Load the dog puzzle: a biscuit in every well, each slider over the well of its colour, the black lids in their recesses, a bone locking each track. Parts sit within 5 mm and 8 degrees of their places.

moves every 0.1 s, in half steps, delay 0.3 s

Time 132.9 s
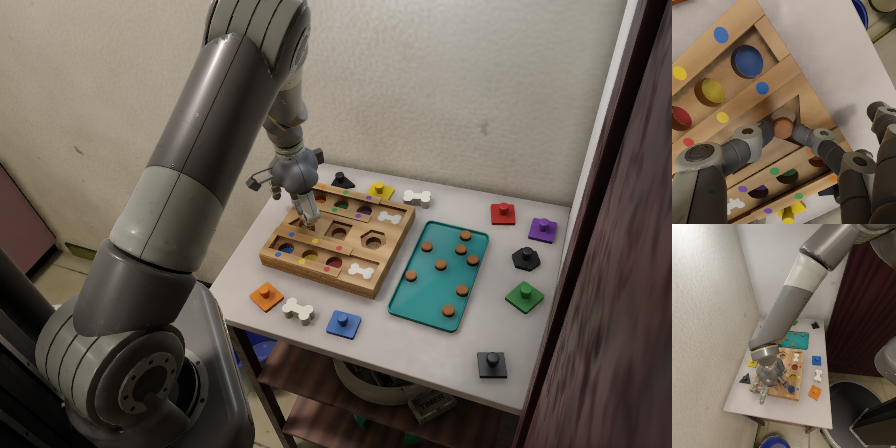C546 R460708464499600500456500590018t500477675i530596676m500519677r470596676e473567397

Rt500502500m500497499
R500500500t500499500i500501500m500501500r500501500
R502494499t500498500i500501500m500502500r500501500
R507484496500502500500t500496500m500503500
R516476491500504500500t500496500m500504500
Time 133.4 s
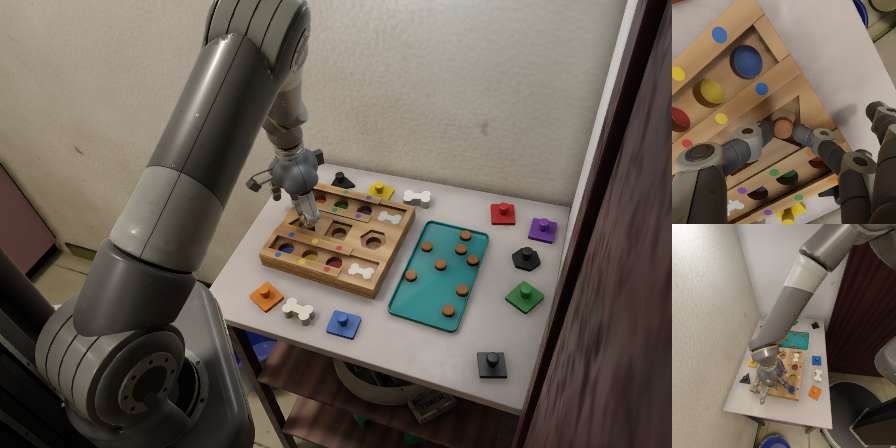C546 R460708464499600500456500590020t500477675i530595676m500520677r470596676e473567397

R541474480500508500500i500503498m500504500r500503498
R570476469500514500500i500515491m500504500r500515491
R585484460500518500500t500498500i500517490r500520488
R591492457500520500500i500516490m500502500r500519488
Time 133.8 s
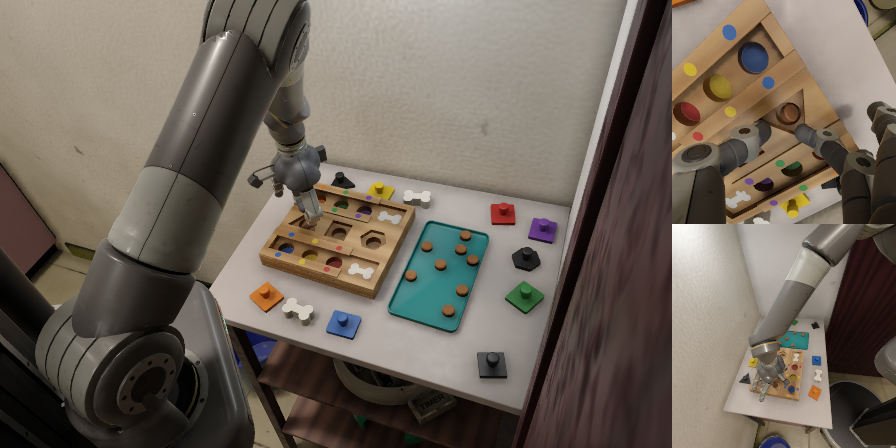C546 R465704461500600500459500591027t500473675i530596676m500524677r470597676e475564393

R592496456500520500500i500514490m500502501r500515489
R592498456498520501500i500512491
R592500456498520501500i500509493r500506495
R592502456500520500500i500505496r500503497
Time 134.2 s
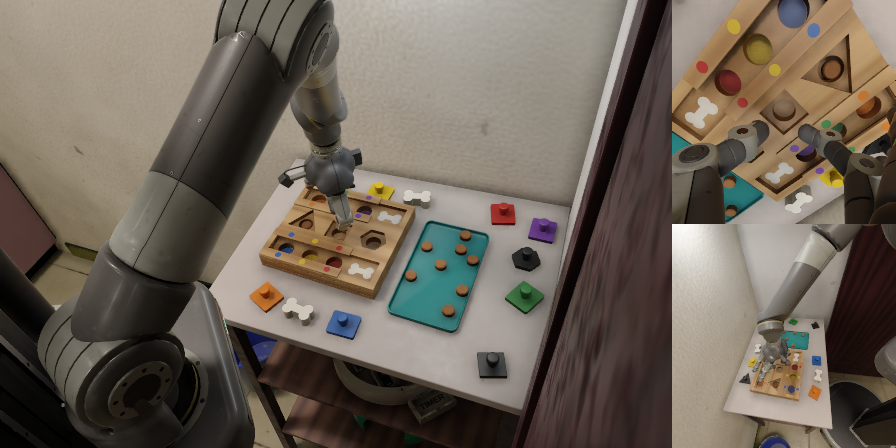C546 R485701452500600501473499596032t500471676i530615665m500526677r470618663e482561384

R592500456499520498500r500502498e536506462
R592500456499518498500i500501499e535508463
R592506456500518500500r500504497
R589514458500520500500
